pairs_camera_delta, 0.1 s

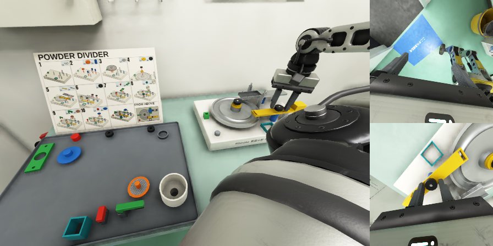R 344 -63 525, 0 74 67, -93 -24 27, 36. L -428 358 -64, 0 74 67, 68 -49 55, 110. Base. Head -47 42. Camera 421, 0 -74 -67

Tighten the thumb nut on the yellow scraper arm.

R: rotation rx=+0.0 ry=-19.7 rz=-17.7 | L: position x=+0 y=+0 z=+0 | base forward=+0 left=+0 turn_left=+0.0
